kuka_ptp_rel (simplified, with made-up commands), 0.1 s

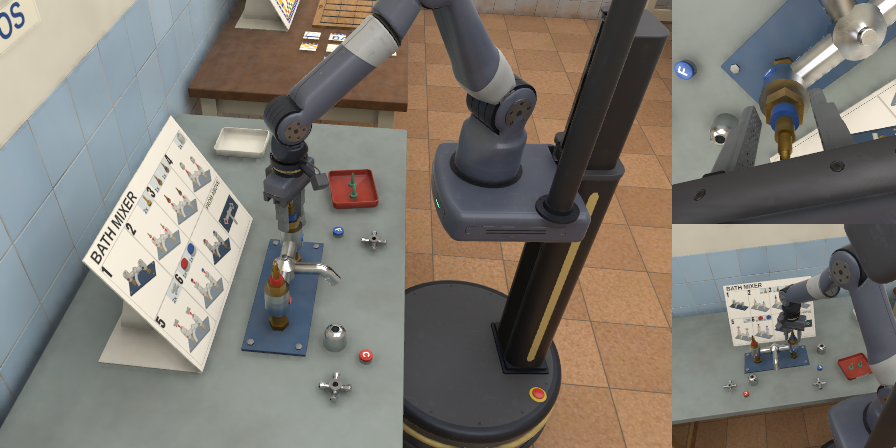R joints -26 42 83 0 55 -125, 495 209 951, 0 0 -100, 49 87 0, 45. Torso joints 549. Base. Camera 430 1111 1732, -2 -75 -66, -100 1 2

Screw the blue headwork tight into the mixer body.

PTP_REL {A1 0.04, A2 -0.12, A3 0.16, A4 0.08, A5 -0.18, A6 -10.85}
